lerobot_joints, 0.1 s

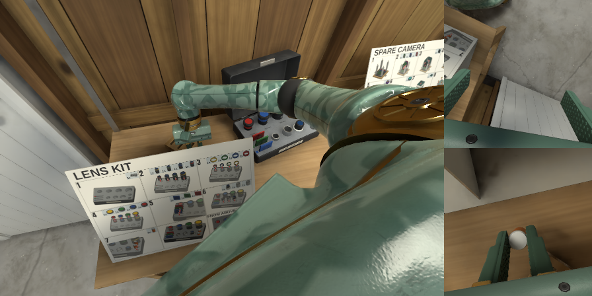R joints 52 39 -66 82 112 -108 100, 420 -227 878, -29 17 -94, 49 87 1, 21. L joints 80 62 -66 127 139 -131 94, 363 268 1127, -1 1 -100, 30 95 0, 110. Torso joints 417. Base. Head -42 55. Camera 95 -48 1444, 43 -38 -82, -67 -74 0
{"right_j1.pos": 51.7, "right_j2.pos": 39.3, "right_j3.pos": -65.9, "right_j4.pos": 82.5, "right_j5.pos": 111.8, "right_j6.pos": -107.6, "right_j7.pos": 100.4, "right_grip.pos": 19, "left_j1.pos": 79.7, "left_j2.pos": 61.7, "left_j3.pos": -65.8, "left_j4.pos": 126.5, "left_j5.pos": 139.2, "left_j6.pos": -130.8, "left_j7.pos": 93.8, "left_grip.pos": 100, "t1.pos": 417.5, "forward.pos": 0.0, "left.pos": 0.0, "turn_left.pos": 0.0, "pan.pos": -42.0, "tilt.pos": 55.0}

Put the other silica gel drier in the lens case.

{"right_j1.pos": 53.8, "right_j2.pos": 47.6, "right_j3.pos": -66.1, "right_j4.pos": 90.5, "right_j5.pos": 119.0, "right_j6.pos": -113.0, "right_j7.pos": 99.8, "right_grip.pos": 0, "left_j1.pos": 79.7, "left_j2.pos": 61.7, "left_j3.pos": -65.8, "left_j4.pos": 126.5, "left_j5.pos": 139.2, "left_j6.pos": -130.8, "left_j7.pos": 93.8, "left_grip.pos": 100, "t1.pos": 417.5, "forward.pos": 0.1, "left.pos": 0.2, "turn_left.pos": 0.0, "pan.pos": -41.9, "tilt.pos": 54.9}
